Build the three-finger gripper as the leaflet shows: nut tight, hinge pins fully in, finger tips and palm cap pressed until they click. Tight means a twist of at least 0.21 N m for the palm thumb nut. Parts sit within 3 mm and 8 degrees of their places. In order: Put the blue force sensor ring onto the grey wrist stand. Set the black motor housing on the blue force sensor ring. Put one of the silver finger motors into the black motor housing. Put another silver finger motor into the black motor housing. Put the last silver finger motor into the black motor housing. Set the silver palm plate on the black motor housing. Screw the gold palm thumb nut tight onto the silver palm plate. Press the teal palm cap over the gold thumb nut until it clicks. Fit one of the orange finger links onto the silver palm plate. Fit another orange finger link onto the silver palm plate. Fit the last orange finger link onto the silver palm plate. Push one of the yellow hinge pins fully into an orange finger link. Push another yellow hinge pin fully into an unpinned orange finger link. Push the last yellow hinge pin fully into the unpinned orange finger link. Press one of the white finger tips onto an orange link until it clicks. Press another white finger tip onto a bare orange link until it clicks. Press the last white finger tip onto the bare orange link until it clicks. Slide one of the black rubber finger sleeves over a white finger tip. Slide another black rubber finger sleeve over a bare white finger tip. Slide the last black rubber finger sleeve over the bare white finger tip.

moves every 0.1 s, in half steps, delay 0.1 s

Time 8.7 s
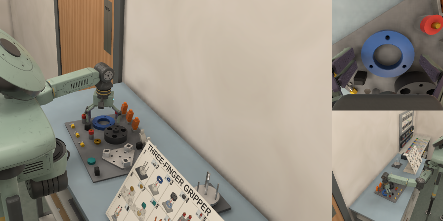C531 R450747624500600500600500497120e385693561

hold
R500500500500500500468
hold
R500502500
hold
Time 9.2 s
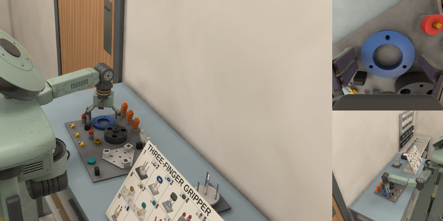C531 R450747624500600500600500497110e385693561

hold
hold
hold
hold
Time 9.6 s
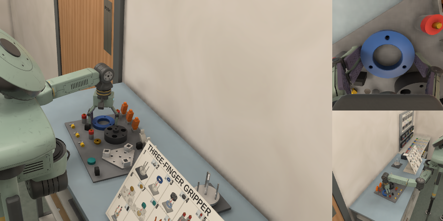C531 R450747624500600500600500497099e385693561

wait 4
R498500499
hold
hold
hold
R500488500
R502472499
R512450487
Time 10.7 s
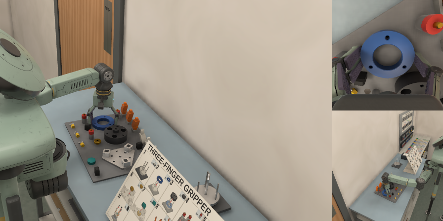C531 R450746624500600500600500497099e385692561

R523432471
R543430443
R564438418
R577456403e514464496
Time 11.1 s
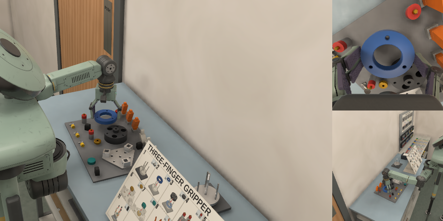C531 R456733615500600501600500497099e386684560

R582470400e521468500
R585478397e528472504
R587478397498502499500
R586478399
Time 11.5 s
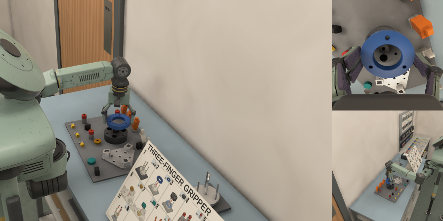C531 R474726594499600501600501497099e392678560

R588478400
R591478399
R592478399498502499500
R592478401
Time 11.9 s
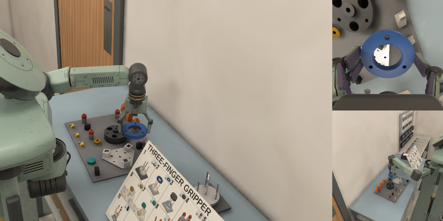C531 R492722573499600500600501497099e406672563

R591478405e589490510
R595478404e599502511
R594480408
R594480410498502499500
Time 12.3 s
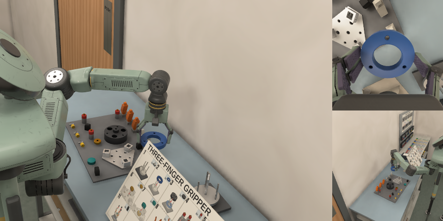C531 R511718553499600500600501496099e426670564

R595478406
R594478410e613506484
R595478412e615510476
R597480413
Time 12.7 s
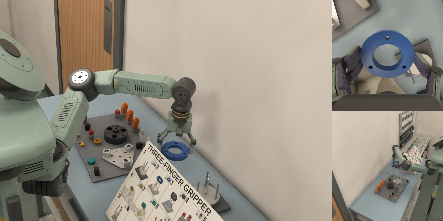C531 R532713533499600499600501495099e451670559

R594482416501502498500
R585492426
R573506437
R551526458
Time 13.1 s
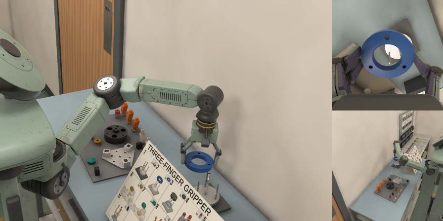C531 R551711516499600499600501494099e471669549

R527540478
R510538493
R502524499
R499510502
